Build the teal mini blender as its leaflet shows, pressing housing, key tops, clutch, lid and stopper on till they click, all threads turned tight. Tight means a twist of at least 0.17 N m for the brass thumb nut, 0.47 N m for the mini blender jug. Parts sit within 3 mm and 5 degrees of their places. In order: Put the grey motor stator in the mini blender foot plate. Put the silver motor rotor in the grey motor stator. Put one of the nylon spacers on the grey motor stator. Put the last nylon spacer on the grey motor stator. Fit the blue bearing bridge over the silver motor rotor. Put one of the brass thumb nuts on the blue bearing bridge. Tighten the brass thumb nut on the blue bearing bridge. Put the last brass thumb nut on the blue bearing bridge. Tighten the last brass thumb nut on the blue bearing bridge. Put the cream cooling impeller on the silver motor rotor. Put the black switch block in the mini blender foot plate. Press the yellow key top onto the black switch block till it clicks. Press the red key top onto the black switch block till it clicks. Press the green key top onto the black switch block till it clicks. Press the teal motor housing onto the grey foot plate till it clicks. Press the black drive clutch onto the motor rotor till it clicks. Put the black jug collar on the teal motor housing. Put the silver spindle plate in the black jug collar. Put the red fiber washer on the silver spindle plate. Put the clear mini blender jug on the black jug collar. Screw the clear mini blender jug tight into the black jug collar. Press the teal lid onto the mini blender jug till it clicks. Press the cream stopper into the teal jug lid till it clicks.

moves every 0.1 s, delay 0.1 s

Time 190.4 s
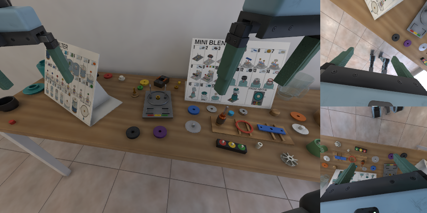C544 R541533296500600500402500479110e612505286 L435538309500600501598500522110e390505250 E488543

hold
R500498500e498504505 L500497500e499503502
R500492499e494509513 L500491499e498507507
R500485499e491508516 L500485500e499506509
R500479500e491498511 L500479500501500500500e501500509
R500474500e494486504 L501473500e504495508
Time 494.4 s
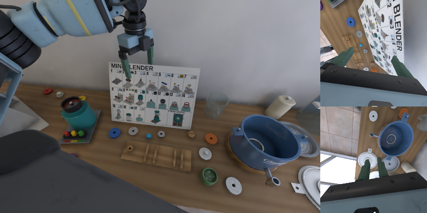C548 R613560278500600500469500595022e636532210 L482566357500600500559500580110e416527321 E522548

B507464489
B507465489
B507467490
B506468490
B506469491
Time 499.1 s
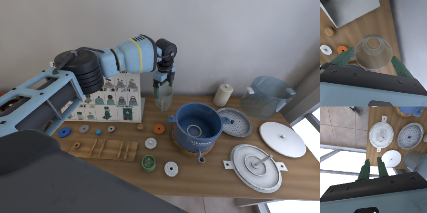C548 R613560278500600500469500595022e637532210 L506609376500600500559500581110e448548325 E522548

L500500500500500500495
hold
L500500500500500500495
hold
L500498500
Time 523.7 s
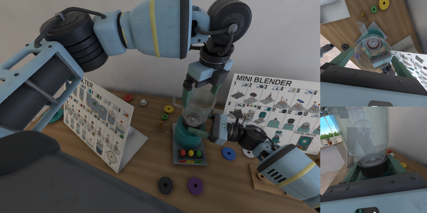C548 R532604324406500535535500594079e611592234 L533572325500600501581499558110e457528322 E522548

L500500500500445500500
L500500500500445500500
L500500500500446499500e499492500
L500500500500450499495
L500500500500468500500
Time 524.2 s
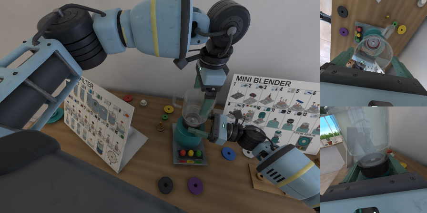C548 R532605324406500535535500594079e611593234 L534574325501600501495499600110e457527322 E522548

L499502500500488501495
L500500500500498500495
L500500500500500500495
hold
L500500500500504500495
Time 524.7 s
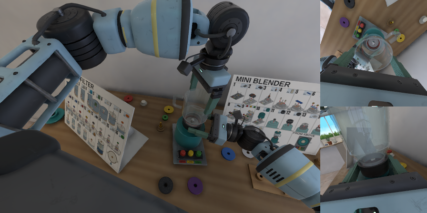C548 R532606324406500535535500594079e610593234 L534574325500600501476499597101e457526321 E522548

L500500500500522500500
L500500500500542500500
L500500500500552500500
L500500500500554500500
L500500500500554500500
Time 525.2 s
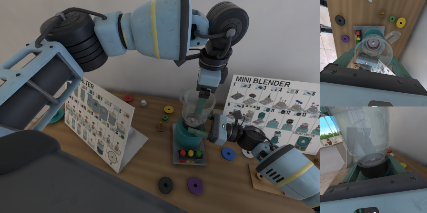C548 R532606324407500535535500593079e610593234 L534574325501600501536499593101e457528322 E522548

L500500500500554500500
L500500500500554501500
L500500500500554501500e500501500
L500500500500554500500
L500500500500554500500
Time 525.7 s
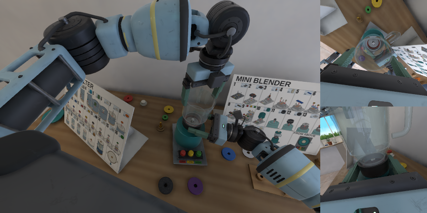C548 R532604324407500536536500593079e610592234 L534573325501600501598499521101e457529322 E522548

L500500500500554501500
L500500500501554501500
L500500500501554500500
L500500500500550501500e501498499
L500500500500532501500
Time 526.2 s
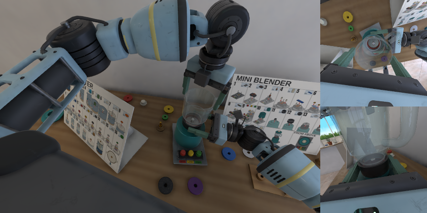C548 R532605324407500536536500593079e610593234 L534574325501600500565500424101e458532322 E522548

hold
hold
L500500500500502500500
hold
L500500500500503500500
L500500500500507500500
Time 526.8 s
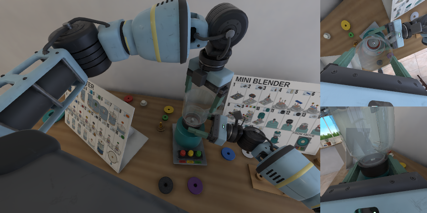C548 R532606325407500537537500593078e610593234 L534575325500600501557500418101e458532322 E522548

L500500500500512500500
L500500499500511500500
hold
hold
hold
R499501498500496500532 L501500500500504500500
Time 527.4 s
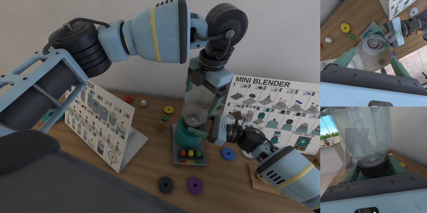C548 R532606325408500538538500592078e611593233 L534575325500600501550500413101e458533323 E522548

hold
hold
hold
hold
L500500500
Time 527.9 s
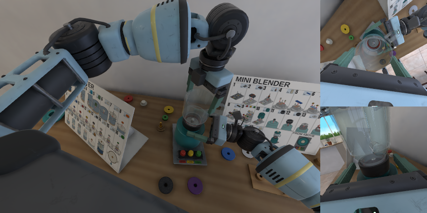C548 R532606324407500535535500593110e610593234 L534575325500600501547500412101e458533322 E522548

hold
hold
L500500500500494500500
L500500500500490500500
L500500500501492500500
L500500501501497500500
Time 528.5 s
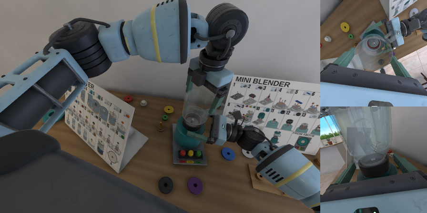C548 R532606324406500535535500594110e610593234 L534575325500600500555500416101e458533322 E522548

hold
hold
L500500500500500500510
hold
hold
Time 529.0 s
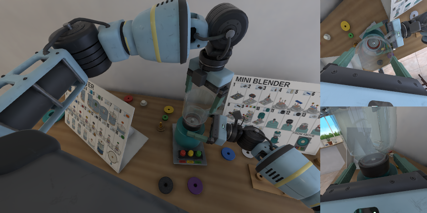C548 R532606324406500535535500594110e610593234 L534575325501600500555500417109e458533323 E522548

hold
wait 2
R508500497 L500492500
R517500494 L498483498500499500495
R529500489 L489477489500495500500
R537500486500499499500 L476477479500491500495
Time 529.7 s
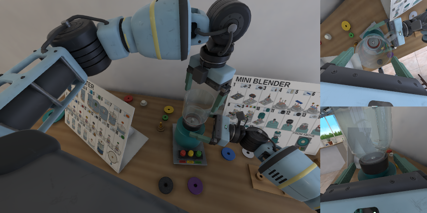C548 R537606322406500535535500594110e613592231 L533570324501600501557500418105e456530322 E522548

R537500481498491493500e511495490 L463483475500488500500e465480502
R532501478496482486500e519469507 L454491475500487501495e457481501
R529502476496477480500 L449498479500487501500e453491501
R531500476498474477500 L448502482499487500495e451500500
R531502474500473476500 L447505485499486500500e450502497
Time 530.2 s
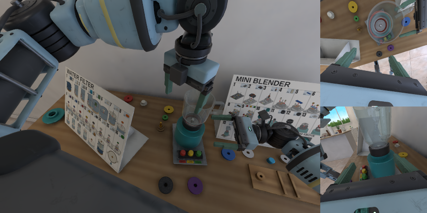C548 R553606313403518514514499599110e621581231 L514564313500600502572501430095e439523323 E522548

R533502474502473476500 L446507488499486501495
R534501475504472476500 L445508491499486501500
R535501476506472476500 L445509493499486500495
R535501477508472477500 L446511495499487500500
R536501478511473478500 L446511497499487501495e445511477
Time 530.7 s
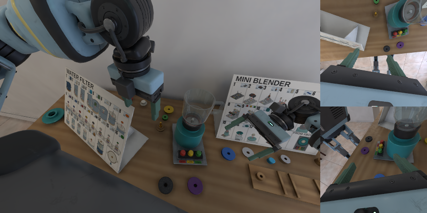C548 R573607298427561469461499592110e623563239 L483568307501600501588500453080e405528317 E522548

R537500479513473480500 L447512499500487501500e444510471
R537499480514472481500 L447513501500486500495
R536500481516473482500 L447514503500486500500
R536499483518473484500e516482474 L448514505500487501500
R536499484519473487500 L449514506499487501500
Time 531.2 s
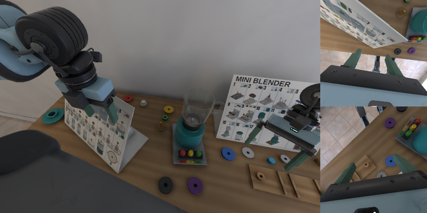C548 R593607287472589464421500561110e630553231 L454575307501600501597500477070e376536297 E522548

R535498485520473489500 L449515507499487500500
R533497486521474491500 L449516510500487500500
R530497487520476494500 L449516511501487501500
R523498490515482496500 L450516512500486501500
R515499494510488498500 L451517514500486500500
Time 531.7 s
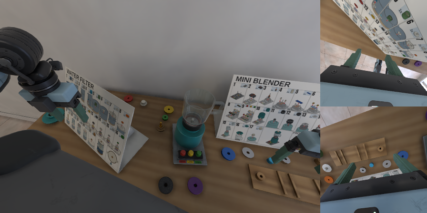C548 R610605280499600493402500518110e637549210 L426584312500600500600500501070e360543271 E522548

R507499498505494499500 L451519516500487500500
L451519517500487501500e492505472
R500500500500500500500 L452519519500487501500
L453519521501486500500
L454520522501486500500
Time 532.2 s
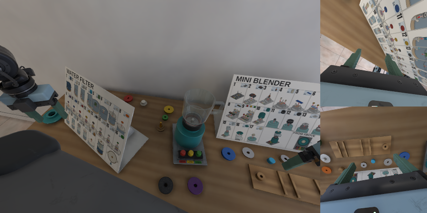C548 R613605278500600500400500510110e638549206 L402592319500600500597500523070e356544258 E522548

L455521523500487501500e499501498
L456521525500487501500e501502506
L458521527501487500500e502501511
L460523529501486500500e503500516
L462524531501486501500e505501523
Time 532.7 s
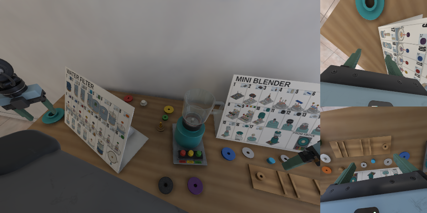C548 R613605279500600500401500510110e638549206 L375605333501600500587499549070e357545260 E522548

L464525534500487501500
L467526535500487500500
L472527536501487500500
L478528535501488501500
L487523527501491501500
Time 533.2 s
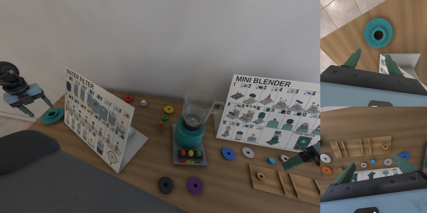C548 R613605278500600500401500510110e638549206 L357619350501600500572500569070e363545278 E522548

L496517518501494500500
R500500500 L500509509501497500500
hold
hold
hold
